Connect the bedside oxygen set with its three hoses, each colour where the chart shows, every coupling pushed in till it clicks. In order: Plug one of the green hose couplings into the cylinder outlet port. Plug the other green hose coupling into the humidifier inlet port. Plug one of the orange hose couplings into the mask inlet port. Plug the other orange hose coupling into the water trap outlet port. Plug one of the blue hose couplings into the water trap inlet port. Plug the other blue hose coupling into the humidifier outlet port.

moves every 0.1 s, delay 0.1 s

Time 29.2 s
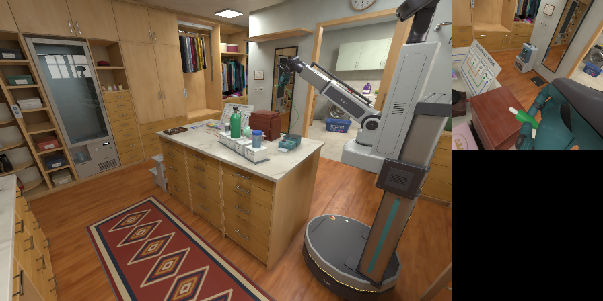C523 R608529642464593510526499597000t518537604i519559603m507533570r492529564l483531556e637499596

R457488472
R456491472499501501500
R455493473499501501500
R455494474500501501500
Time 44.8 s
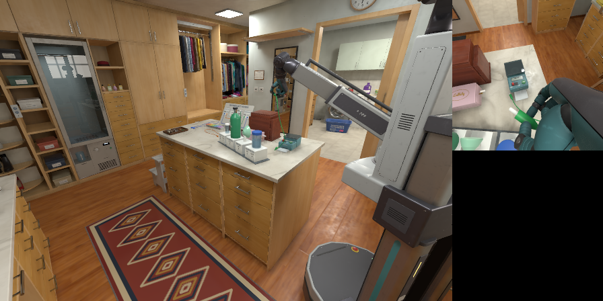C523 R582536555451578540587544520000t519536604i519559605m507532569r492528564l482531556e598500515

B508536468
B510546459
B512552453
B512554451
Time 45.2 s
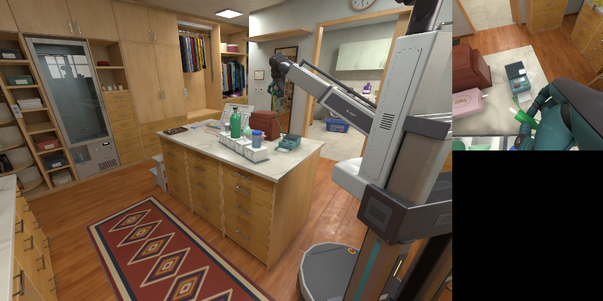C523 R578536567456578545589544511000t519536604i519559605m507532569r492528564l482531556e589500527

B511551454
B510544460
B507533470
B504519482
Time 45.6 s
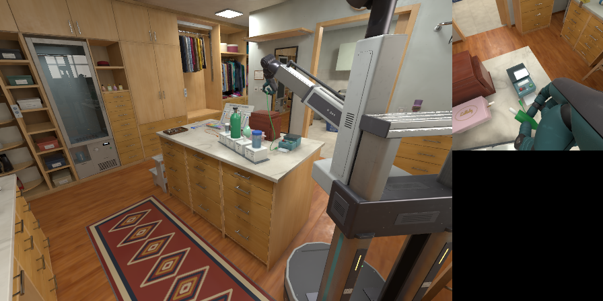C523 R575536582462578550590544499000t519536604i519559605m507532569r492528564l482531556e582500539

B501507493
B498502497
B496503496
B494505493
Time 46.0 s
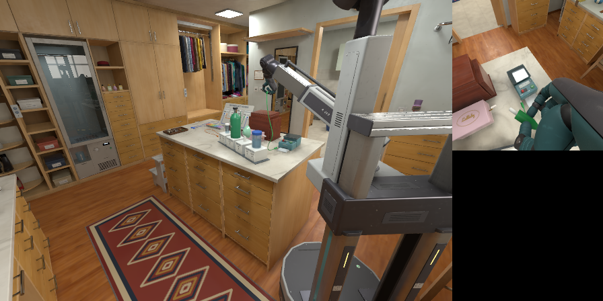C523 R577536584463578551590545497000t519536604i519559605m507532569r492528564l482531556e582500540

B492506490
B489507487
B487509484
B485510481
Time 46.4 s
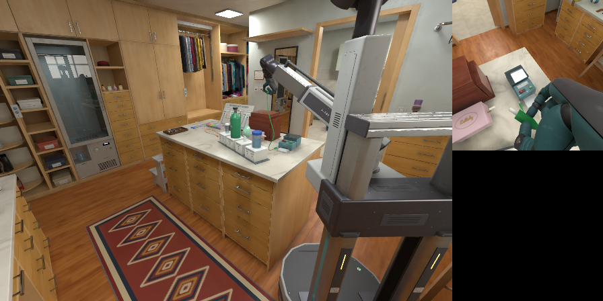C523 R578536583465578552589544494000t519536604i519559605m507532569r492528564l482531556e582500539

B482512479
B480514476
B479516473
B477517471
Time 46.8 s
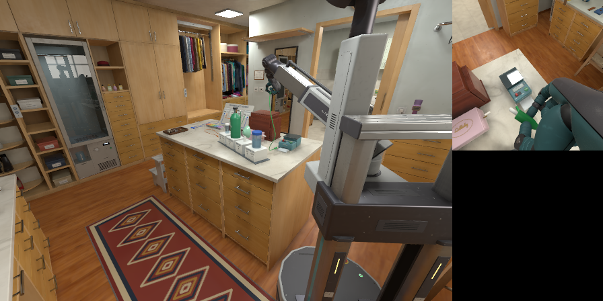C523 R582536580469578554589544488000t519536604i519559605m507532569r492528564l482531556e584500536

B474518468
B472520465
B471522463
B470523462
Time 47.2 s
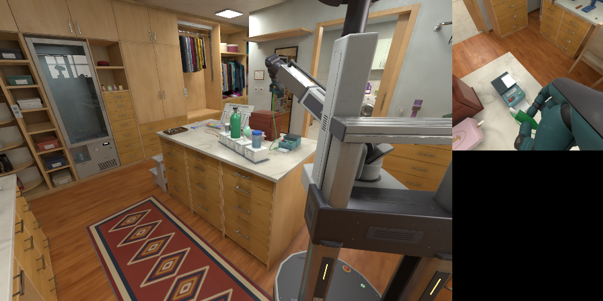C523 R589536576474578557587544479000t519536604i519559605m507532569r492528564l482531556e586500532

B468524459
B466526457
B464527455
B462528453
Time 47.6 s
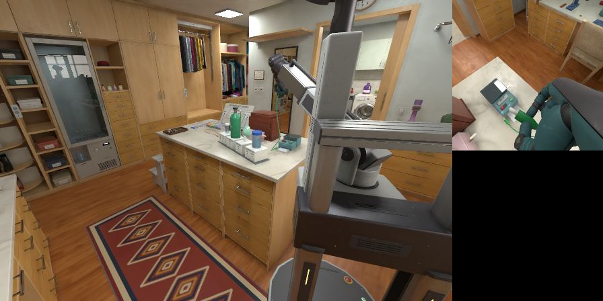C523 R597536570482578560584544468000t519536604i519559605m507532569r492528564l482531556e589500527

B460529453
B458531452
B458532448
B458533445
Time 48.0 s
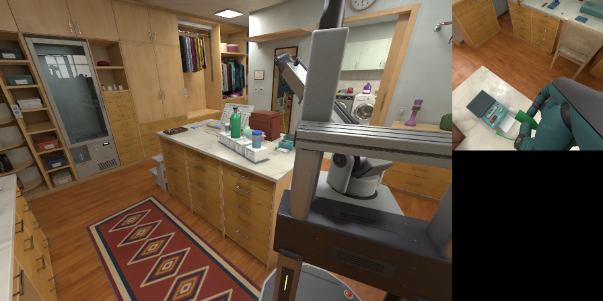C523 R605535560491578562578545456000t519536604i519559605m507532569r492528564l482531556e587501522

B458533444
B458534443
Rt500515490i502487493 B457537440
B454537441
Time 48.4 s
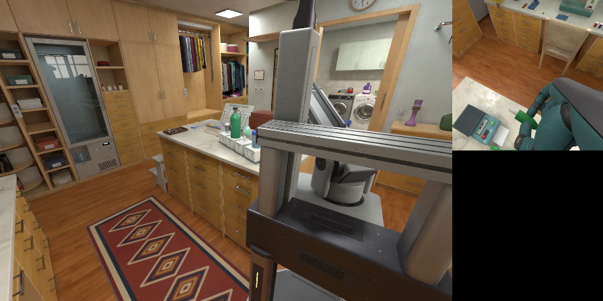C523 R614537553501578562569545443000t519536604i519559605m507532569r492528564l482531556e587501513

Ri500487492 B453536441
Rt503515488 B453535440
B453536439
B453537439
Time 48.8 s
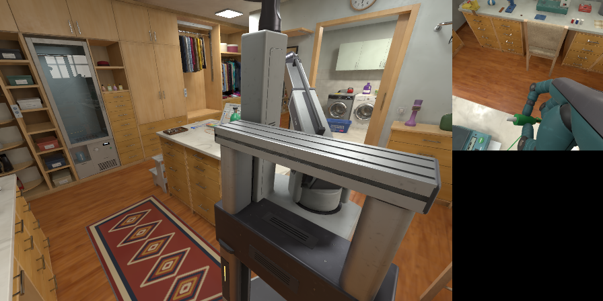C523 R618536538513578561558545432000t515536605i525557603m507532569r492528564l482531556e586501505

Rt505516487i496490494 B452537439
B451537438
B451537438
B452538438
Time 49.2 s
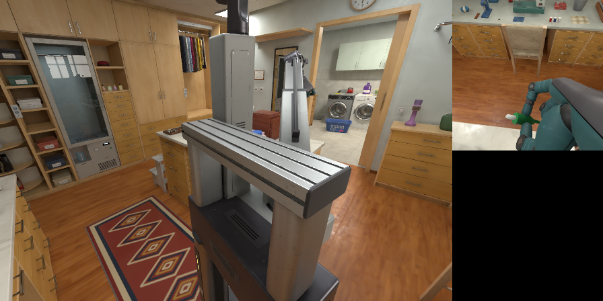C523 R621536524524578558544545422000t517536605i527556603m507532569r492528564l482531556e583501497

Rt505516486i495490494 B452538438
Rt505518485i495488493 B451539439
Rt505516486i496489494 B451540439
Ri502490495 B453537439
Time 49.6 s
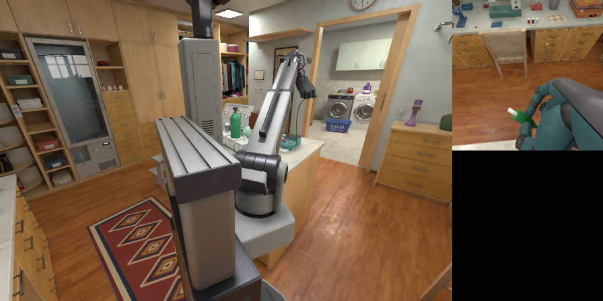C523 R620536510535578552529544415000t520537606i519558604m507532569r492528564l482531556e581501488

R503502499500500500500t503517485i501488493 B454536440
R502501500i498486491 B454536440
R501501500t502515488i500488493 B454535441
Rt498509497i503489492 B455534442
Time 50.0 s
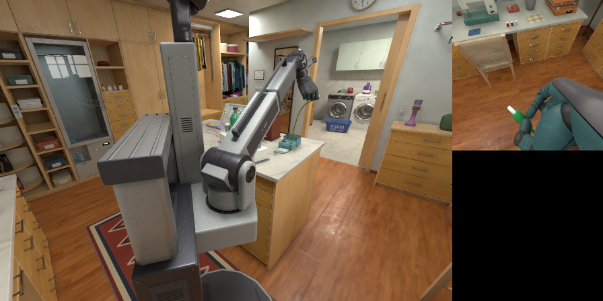C523 R618536496544578545513544411000t522544599i520553602m507532569r492528564l482531556e576501482

Rt498512494i503487490l501500501 B456534443
Rt498513493i503486489 B510493513
Rt499514492i503486489
Rt500514491
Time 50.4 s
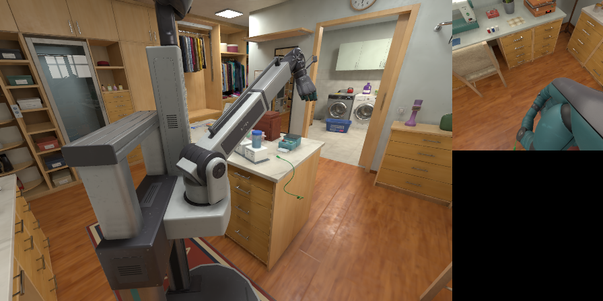C523 R610535496549578539506541409000t520544601i520553602m507532569r492528564l482531556e576501472

Ri503485488
Rt501513491i504486488
Rt501512491
Ri504487488
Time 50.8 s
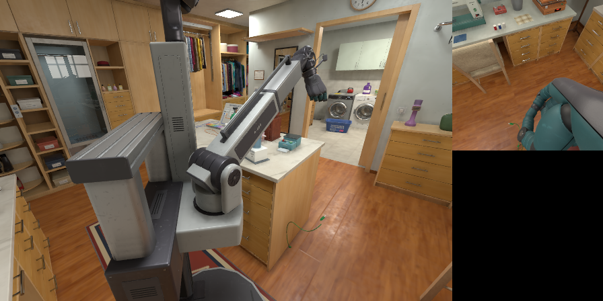C523 R622537491545578543508545411000t520545601i520553602m507532570r492528564l483531556e577501482

Rt501511491i504488488
Rt501510491
Rt500510491i504489488
R502502501t500509492i504490489 B501500500
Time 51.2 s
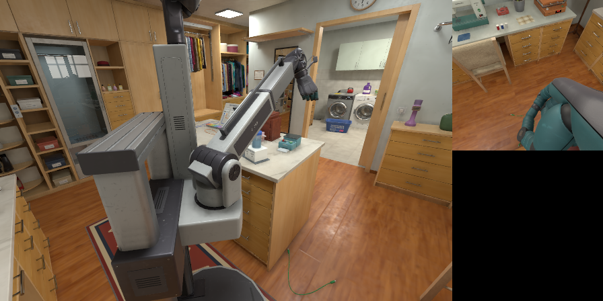C523 R618535493546578543509544411000t520544600i520553601m507532570r492528564l483531556e575501482

Ri503491490
Rt500508493i503491491
Rt500507494i503492491
hold
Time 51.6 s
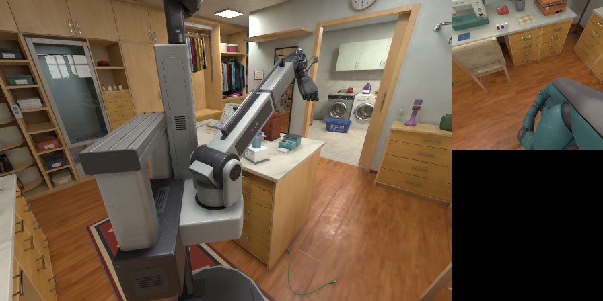C523 R618536494546578543509544411000t520544599i520553599m507532570r492528564l483531556e576501482

Rt499504496i502495493m500499499r500500498l501500499
Rt499499500i502499498m500499498r500500497l501500497 B507500497
Rt498495503i501503501m500499498 B519501493
Rt497489507i499510505m499504516r499503514l500501513 B530501489
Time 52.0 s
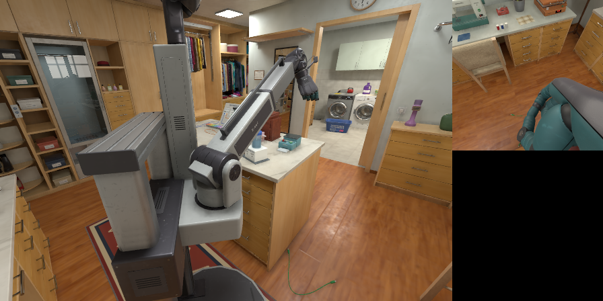C523 R620535493546578543509544411000t520543597i521554598m507532568r492528562l483531554e580501482

Rt498493506i498508504m499505519r499503516l499502517 B540500485
B548500481
Rt500499501i499503502 B554501479
Rt500501501 B558501478
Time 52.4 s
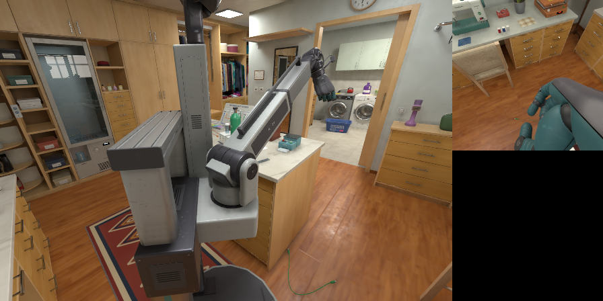C523 R644536488548578540504544410000t518535604i520563602m506536586r491531578l482532570e605501479

Rt500502500i499501501 B559500477
Ri499504501 B556500478
Ri499504501 B552501480
Rt500501500i499504501 B545501482
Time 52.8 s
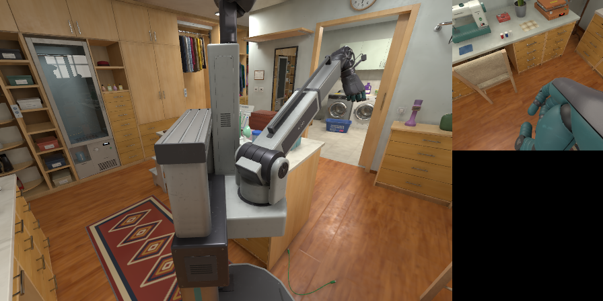C523 R676536480551578537498544410000t518537604i519566604m506537587r491531578l481532570e635501474

Ri499504501 B535500486
Rt500499500 B524500490
Rt501508494i502491495m500499498r500499497l501499498 B512500495
Rt503518487i504480487m501498496r500499496l502499496
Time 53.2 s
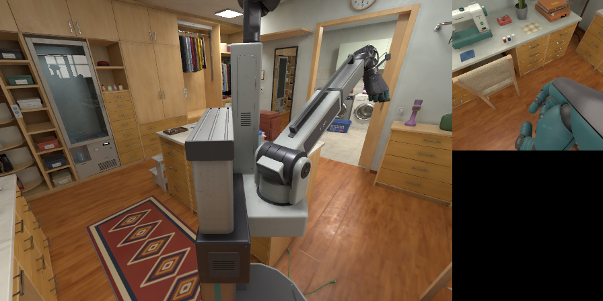C523 R693536475552578535494544410001t518537604i518570605m506537587r491531578l481532570e648501470

Rt503523483i505476482m501498496r500499496
Rt503517489i503485489m500498496r500499496l502500496
Rt502512493i502491496m500498496r500499496l502500496
Rt501508496i501495498m500498496r500499496l501499496
